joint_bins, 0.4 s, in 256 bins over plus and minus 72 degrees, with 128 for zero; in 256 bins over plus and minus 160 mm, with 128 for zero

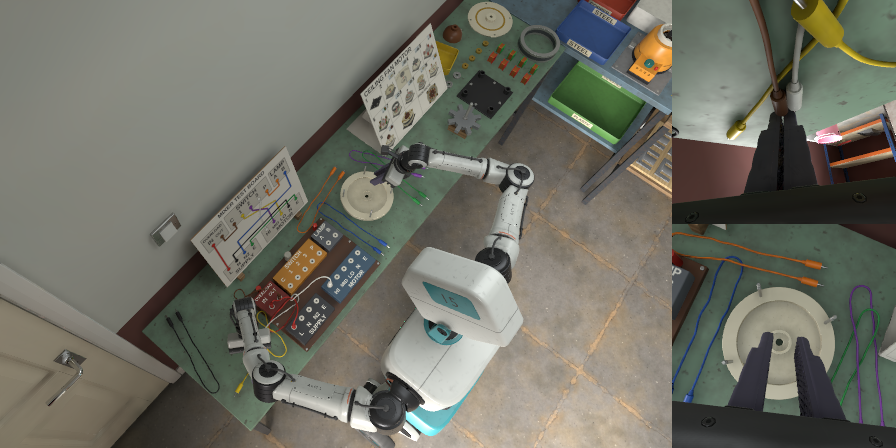R joints 64 74 -64 105 77 -68 15, 521 -378 170, 41 11 -91, 26 -97 0, 23. L joints 78 26 -118 59 91 -102 -8, 412 369 17, -53 48 -70, -67 -74 0, 2. Torso joints 386. Base. Camera 138 430 1825, 21 -33 -92, -77 -63 5

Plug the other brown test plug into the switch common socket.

128 128 128 128 128 128 128 47 129 134 128 137 127 129 131 1 128 128 128 128
